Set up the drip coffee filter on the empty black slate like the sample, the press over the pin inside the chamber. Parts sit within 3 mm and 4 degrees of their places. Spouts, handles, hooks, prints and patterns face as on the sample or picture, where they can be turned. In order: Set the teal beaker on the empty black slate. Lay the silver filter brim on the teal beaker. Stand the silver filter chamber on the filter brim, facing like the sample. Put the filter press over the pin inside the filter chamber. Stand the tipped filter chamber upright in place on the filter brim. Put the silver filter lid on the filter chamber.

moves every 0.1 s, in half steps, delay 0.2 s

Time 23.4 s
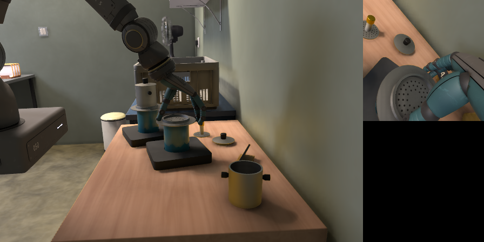C517 R497545419487599502598512514081t513489603i518589604m503589605e418445409

hold
R500480497
R503462492t500504501i500494501m500497500
R518452469500494497500t500504501i500492501m500495500
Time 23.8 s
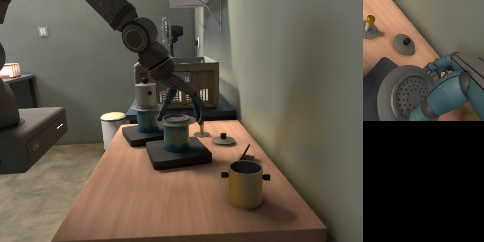C517 R497545419487599502598512514081t512490603i518589604m503589605e418445409

R532460441500486497500t500507501e502500479
R547476413500478494500m500495500
R556492396502470493500t500503500i500499500m500499500
R562504385500466492500t500506501i500496501m500498500
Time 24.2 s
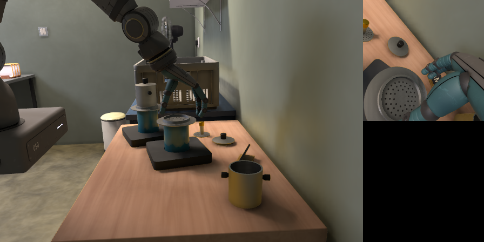C517 R500539414488599502598511518075t512495604i518581605m503585605e417444407

R565510380502464490500t500501500i500499500
R566512378502466490500i500501500m500498500
R565514380502466490500m500498500
R563514381502464490500
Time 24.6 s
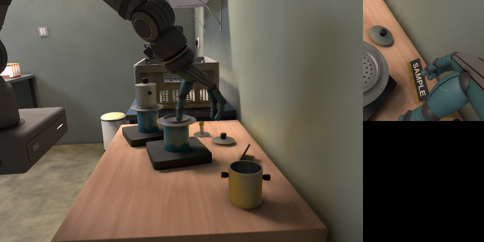C517 R510539396492600500593507536069t512499605i518579606m503583605e427450396

R562516385502464490500t500499500
R556522394500468492500
R548528406500474492500
R535536433500484494500
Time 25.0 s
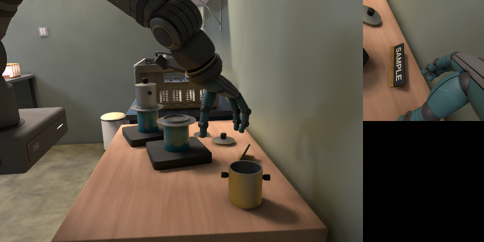C517 R521542377497600500584502554071t512498605i518581605m503581605e436463384

R522540457
R512530478
hold
hold
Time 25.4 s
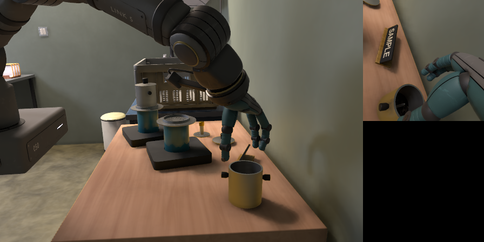C517 R526547366500600500579500561071t512497605i518581605m503581605e441474378

R500502500
hold
hold
R500512500
